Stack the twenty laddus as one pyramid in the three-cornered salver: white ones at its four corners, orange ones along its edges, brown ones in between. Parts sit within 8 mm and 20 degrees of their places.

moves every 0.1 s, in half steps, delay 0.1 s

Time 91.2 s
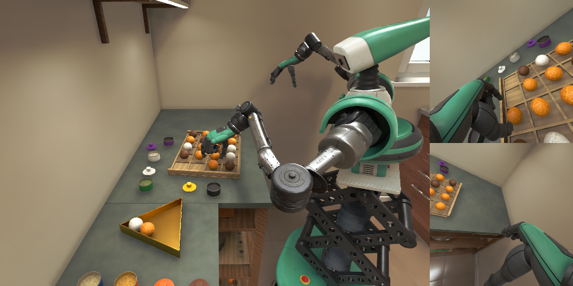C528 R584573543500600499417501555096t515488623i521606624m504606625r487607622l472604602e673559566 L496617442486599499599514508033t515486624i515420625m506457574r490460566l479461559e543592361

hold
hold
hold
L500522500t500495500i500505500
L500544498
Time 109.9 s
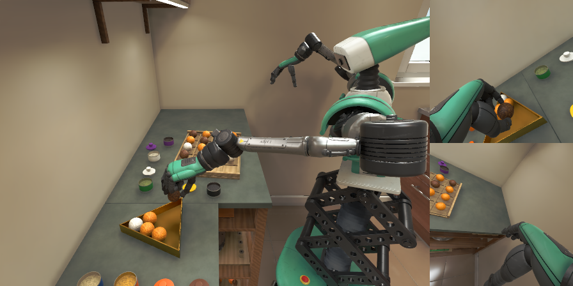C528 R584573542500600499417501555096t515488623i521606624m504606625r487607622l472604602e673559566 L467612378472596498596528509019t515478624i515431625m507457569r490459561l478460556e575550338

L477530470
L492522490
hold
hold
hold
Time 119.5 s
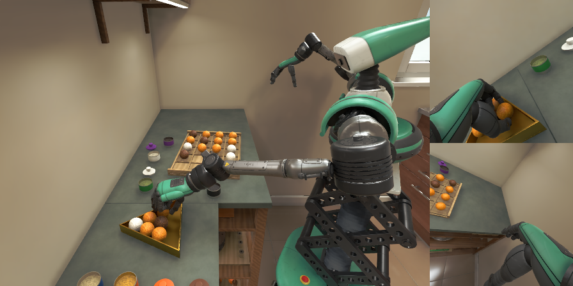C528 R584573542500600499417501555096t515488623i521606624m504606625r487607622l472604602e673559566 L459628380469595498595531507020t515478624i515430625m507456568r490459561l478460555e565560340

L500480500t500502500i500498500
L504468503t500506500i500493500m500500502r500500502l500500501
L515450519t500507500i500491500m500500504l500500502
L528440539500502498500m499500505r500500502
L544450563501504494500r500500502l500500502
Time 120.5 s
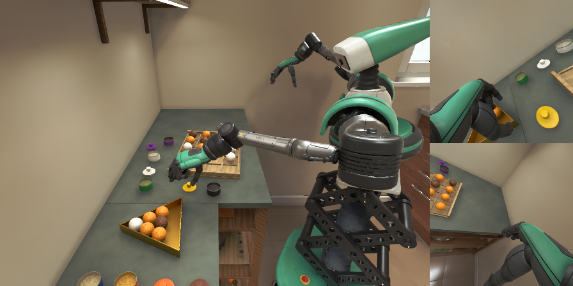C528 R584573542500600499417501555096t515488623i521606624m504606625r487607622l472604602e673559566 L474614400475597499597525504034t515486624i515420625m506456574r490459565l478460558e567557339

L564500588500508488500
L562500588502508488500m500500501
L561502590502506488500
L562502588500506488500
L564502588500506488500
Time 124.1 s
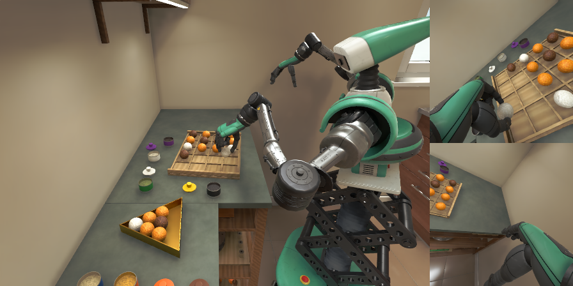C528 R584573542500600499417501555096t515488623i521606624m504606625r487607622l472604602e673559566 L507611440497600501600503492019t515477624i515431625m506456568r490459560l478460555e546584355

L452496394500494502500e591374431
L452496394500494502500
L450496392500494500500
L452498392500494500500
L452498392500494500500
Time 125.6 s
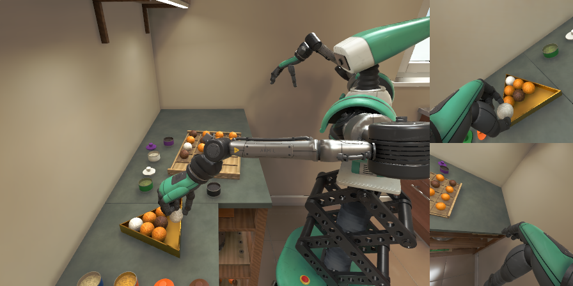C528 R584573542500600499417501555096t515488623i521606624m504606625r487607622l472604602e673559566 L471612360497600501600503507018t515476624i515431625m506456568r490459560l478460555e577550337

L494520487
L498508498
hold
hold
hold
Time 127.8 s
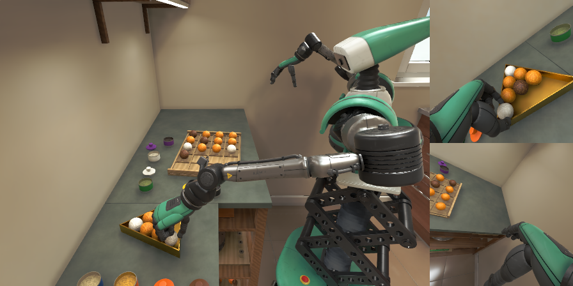C528 R584573542500600499417501555096t515488623i521606624m504606625r487607622l472604602e673559566 L469626355497600500600503508018t515477624i515431626m506456568r490459560l478460555e574553337

L500480500t500505500i500494500m500500502r500500502l500500501
L501464504t500509500i500490500r500501503l500500502
L503448527m500500502r500502503
L509440554500502500500m500500504r500501503l500500502
L512452583m500500504
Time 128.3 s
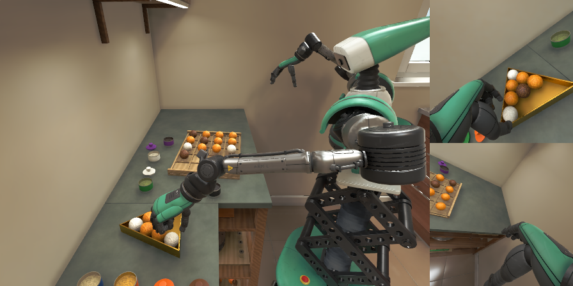C528 R584573542500600499417501555096t515488623i521606624m504606625r487607622l472604602e673559566 L469619357497600500600503508031t515484624i515421625m506456570r490460563l478460556e575552337

L513470602500504500500r500500502
L514490614500506500500r500500502l500500501
L514498614m500500501l501501502
L514500614502504500500
L514500614502506500500
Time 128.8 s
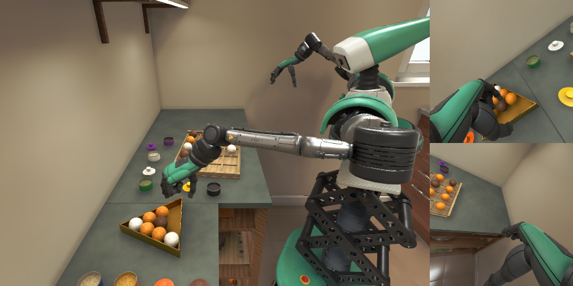C528 R584573542500600499417501555096t515488623i521606624m504606625r487607622l472604602e673559566 L472612382497600499600504505033t515486624i515420625m506456574r490460566l478460559e571554338

L514500614502506498500
L514502614500506498500
L515502612500506500500
L515502612500506500500
L515500612500506500500e432592563
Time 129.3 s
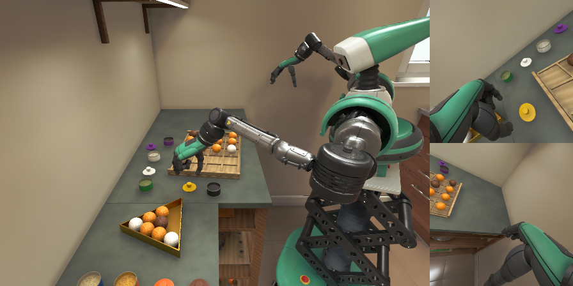C528 R584573542500600499417501555096t515488623i521606624m504606625r487607622l472604602e673559566 L476612410497600500600503500033t515486624i515420625m506456574r490460566l479461559e557569344

L514500614500506500500
L512500614500506500500
L514502614500506498500
L515502612500506498500
L514502614502506500500
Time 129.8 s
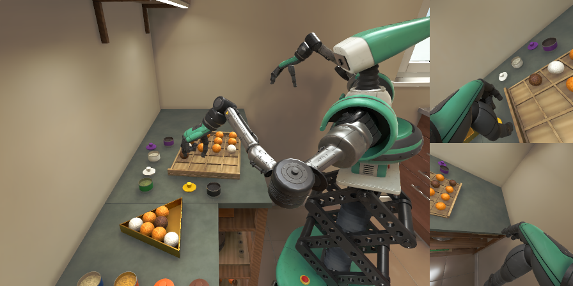C528 R584573542500600499417501555096t515488623i521606624m504606625r487607622l472604602e673559566 L479612439497600500600503495033t515486624i515420625m506456574r490460566l479461559e541589363

L514502614
L515504612500504500500
L514510608500504500500
L513518598500504500500e486508581
L510524571500504500500
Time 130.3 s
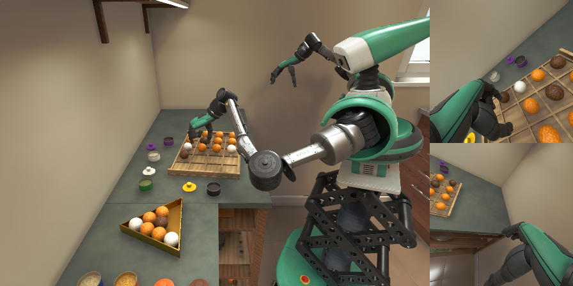C528 R584573542500600499417501555096t515488623i521606624m504606625r487607622l472604602e673559566 L483613467497600500600503491033t515486624i515420625m506456574r490460566l479461559e533596388

L505526540
L502518514
hold
hold
hold
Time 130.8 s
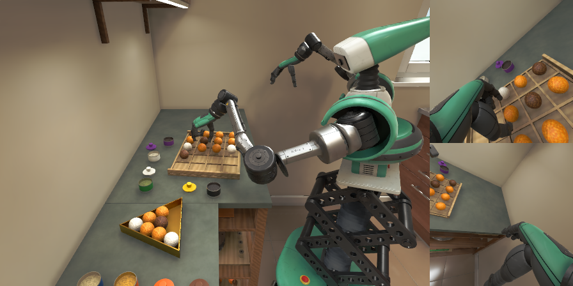C528 R584573542500600499417501555096t515488623i521606624m504606625r487607622l472604602e673559566 L484617478497600500599503489033t515486624i515420625m506456574r490460566l479461559e532598396

L500524498t500497500i500503500
L500544498t500495500i500505500
L500544498i500505500
L500522500t500496500i500505500
Lt500496500i500505500
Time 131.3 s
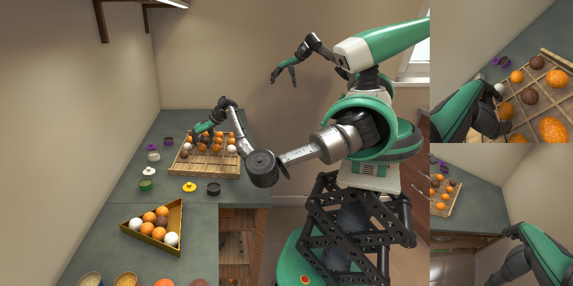C528 R584573542500600499417501555096t515488623i521606624m504606625r487607622l472604602e673559566 L484624477497600500599503489027t515482624i515425625m506456574r490460566l479461559e533600395

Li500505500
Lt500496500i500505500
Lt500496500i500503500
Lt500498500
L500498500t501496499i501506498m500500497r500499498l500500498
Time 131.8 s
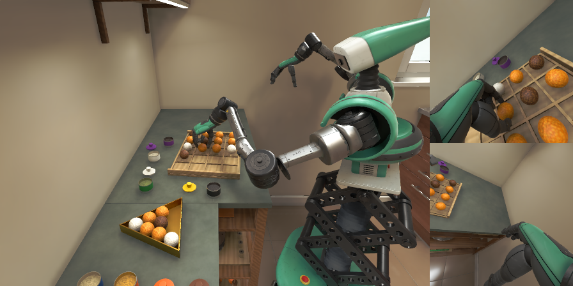C528 R584573542500600499417501555096t515488623i521606624m504606625r487607622l472604602e673559566 L484625477497600500599503489021t515478624i515429626m506456574r490460566l479461559e533600394

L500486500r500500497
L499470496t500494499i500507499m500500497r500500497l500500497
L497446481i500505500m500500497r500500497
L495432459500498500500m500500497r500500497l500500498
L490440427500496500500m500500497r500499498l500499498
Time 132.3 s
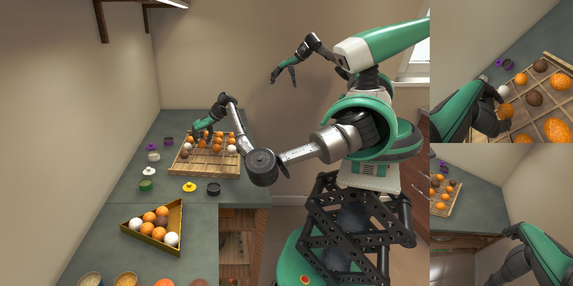C528 R584573543500600499417501555096t515488623i521606624m504606625r487607622l472604602e673559566 L483617475497600500599503489019t515478624i515431626m506456570r490460562l479461556e532599394

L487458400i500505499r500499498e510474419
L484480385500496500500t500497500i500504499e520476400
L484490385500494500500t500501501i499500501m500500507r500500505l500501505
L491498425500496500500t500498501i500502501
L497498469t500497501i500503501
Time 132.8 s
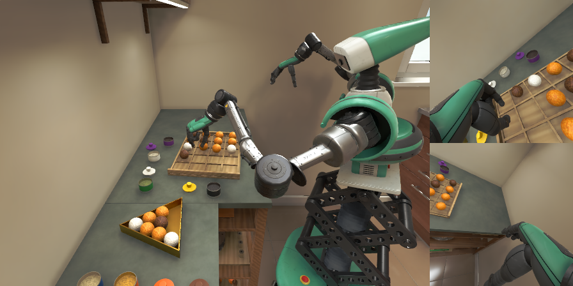C528 R584573542500600499417501555096t515488623i521606624m504606625r487607622l472604602e673559566 L480610450497600501600503493011t515473624i515436625m506457571r491460563l478461557e536593375

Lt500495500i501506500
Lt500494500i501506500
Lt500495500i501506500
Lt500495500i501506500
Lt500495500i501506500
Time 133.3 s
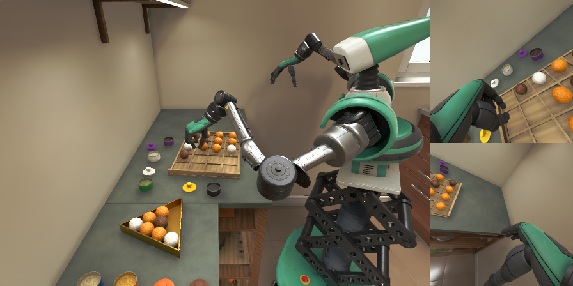C528 R584573543500600499417501555096t515488623i521606624m504606625r487607622l472604602e673559566 L480610449497600501600503493000t515466625i516444626m506456574r490459566l478461560e537592372

L502500502t500503500i499494500
L503500509500502500500t500510500i498486500
L503500519t500516500i498480500
L504498533500502500500t500518500i499481499
L508500548500504500500t500514500i500486499
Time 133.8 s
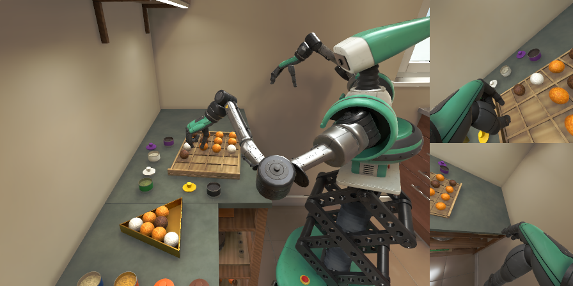C528 R584573542500600499417501555096t515488623i521606624m504606625r487607622l472604602e673559566 L480610451497600501600503492017t515475625i515431626m506456574r490459566l478461560e536593373

L512500561
L512500569500504500500
L513500575500504500500
L513502575500504500500
L513510573
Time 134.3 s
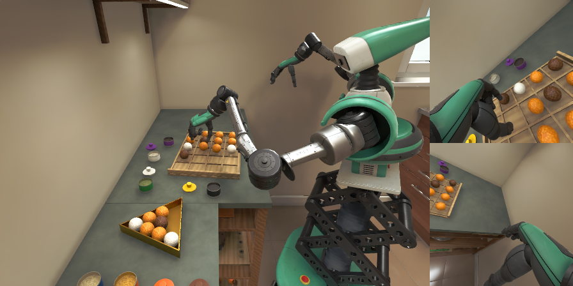C528 R584573542500600499417501555096t515488623i521606624m504606625r487607622l472604602e673559566 L483610468497600500599503489033t515486625i515420625m506456574r490459566l478461560e533595386

L511516565500502500500
L508528548500502500500
L507530530
L504528513
L501518504
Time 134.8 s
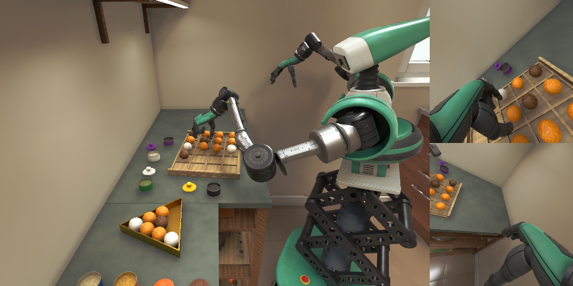C528 R584573543500600499417501555096t515488623i521606624m504606625r487607622l472604602e673559566 L485616480497600500599503487033t515486625i515420625m506456574r490459566l478461560e532598398

hold
hold
hold
L500524500t500494500i500504500e502504490
L500546500i500505500
L500546500500502500500t500494500i500505500
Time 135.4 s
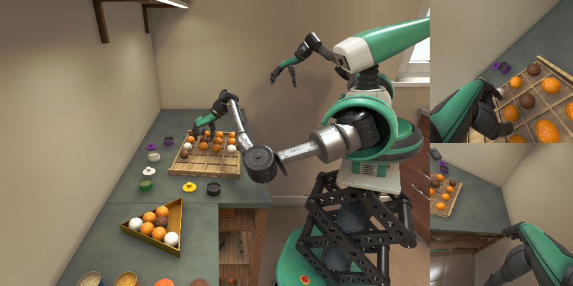C528 R584573542500600499417501555096t515488623i521606624m504606625r487607622l472604602e673559566 L485619481497600501599503487032t515485625i515421625m506456574r490459566l478461560e532599398

L500522500t500495500i500505500
L502508500t500496500i500504500
Lt500495500i500504500
Lt500498499i500502500
Lt500496499i500505499m500500498r500500498l501500498
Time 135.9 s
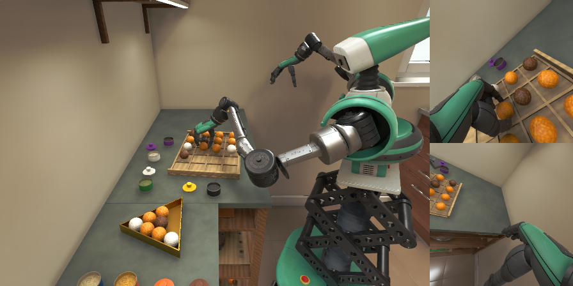C528 R584573542500600499417501555096t515488623i521606624m504606625r487607622l472604602e673559566 L486625481497600501599503486022t515478625i515427625m506456574r490459566l478461560e533601396

Lm500500497r500500497
Lt500495499i500506499m500500497l501500497
Lm500500497r500500497
L500496500m500500497l500500498
L500486500m500500497r499499498l500499498
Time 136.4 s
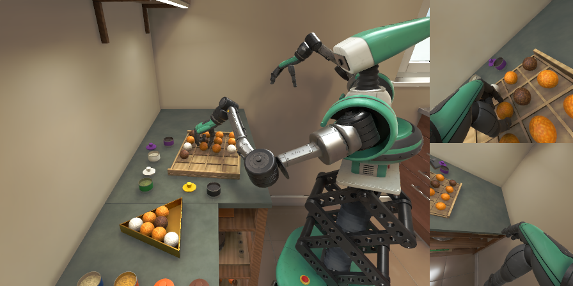C528 R584573542500600499417501555096t515488623i521606624m504606625r487607622l472604602e673559566 L486625481497600501599503486020t515477624i515428625m506456570r491459562l479461556e533601396

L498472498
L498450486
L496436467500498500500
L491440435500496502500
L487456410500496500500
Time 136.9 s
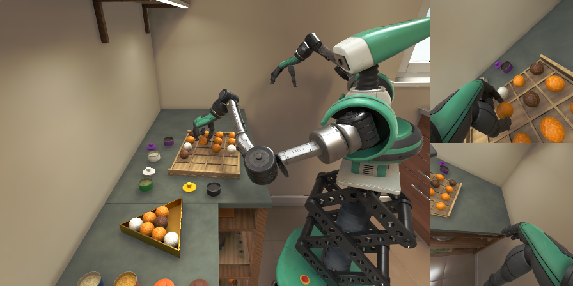C528 R584573543500600499417501555096t515488623i521606624m504606625r487607622l472604602e673559566 L485615477497600501599503487019t515477624i515429625m506456568r490459561l479460555e532598395

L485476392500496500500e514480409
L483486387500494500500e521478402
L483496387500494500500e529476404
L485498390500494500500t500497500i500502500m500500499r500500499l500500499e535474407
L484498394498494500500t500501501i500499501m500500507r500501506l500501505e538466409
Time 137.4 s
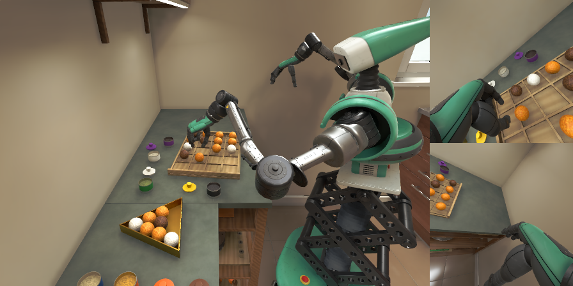C528 R584573542500600499417501555096t515488623i521606624m504606625r487607622l472604602e673559566 L481611450496600501600504492014t515473624i515433625m506456568r490459560l479460555e536593374

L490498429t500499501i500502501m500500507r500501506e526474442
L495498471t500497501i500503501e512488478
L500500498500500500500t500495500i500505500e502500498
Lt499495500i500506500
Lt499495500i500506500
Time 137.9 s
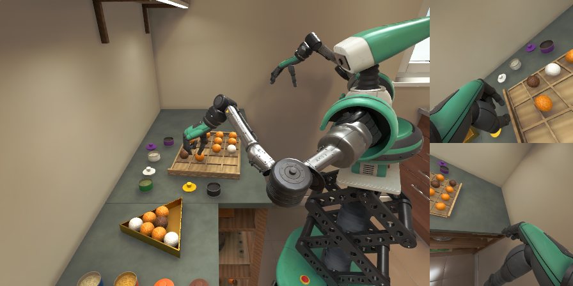C528 R584573542500600499417501555096t515488623i521606624m504606625r487607622l472604602e673559566 L479611438496600500600504494008t515469625i515436626m506456574r490460566l478461560e541588362

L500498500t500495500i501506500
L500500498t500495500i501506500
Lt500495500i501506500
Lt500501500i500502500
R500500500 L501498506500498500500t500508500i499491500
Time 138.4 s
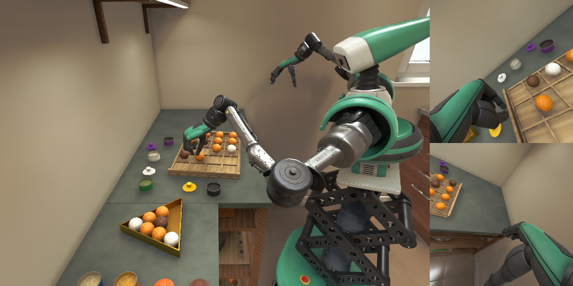C528 R584573542500600499417501555096t515488623i521606624m504606625r487607622l472604602e673559566 L479611438496600500600504494000t515462625i516445626m506456574r490460566l478461560e542588362

L502498513t500514500i498484500
L504500523500496500500t500517500i499481500
L506502534500494500500t500517500i499483500
L508500548500494500500i500489499
L510500559500494500500
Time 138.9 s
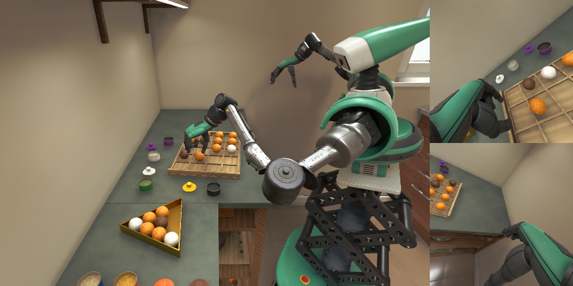C528 R584573542500600499417501555096t515488623i521606624m504606625r487607622l472604602e673559566 L480611443496600500600504497028t515483625i515423626m506456574r490460566l478461560e539590366

L511508565500494500500
L509516563
L508524546500496500500
L505532527
L502530511500498500500
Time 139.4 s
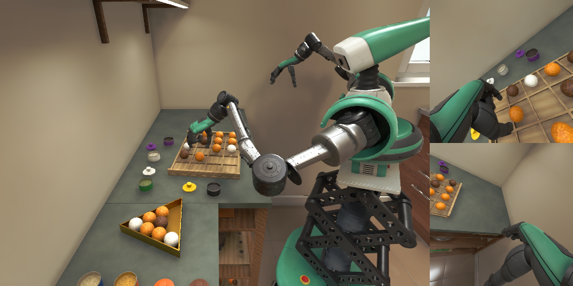C528 R584573543500600499417501555096t515488623i521606624m504606625r487607622l472604602e673559566 L482614457496600500600504501033t515486625i515420625m506456574r490460566l478461560e535595380

L501524504
hold
hold
L500500500
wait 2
L500522500t500493499i500504500
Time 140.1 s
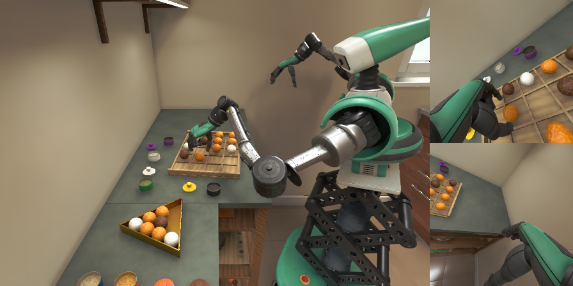C528 R584573542500600499417501555096t515488623i521606624m504606625r487607622l472604602e673559566 L482619458496600500600504502033t515486625i515420625m506456574r490460566l478461560e535597380

L500544500i500505500
L500544500t500494500i500505500
L500524500t500496500i500504500
L500508500i500504500
Lt500497500i500504500
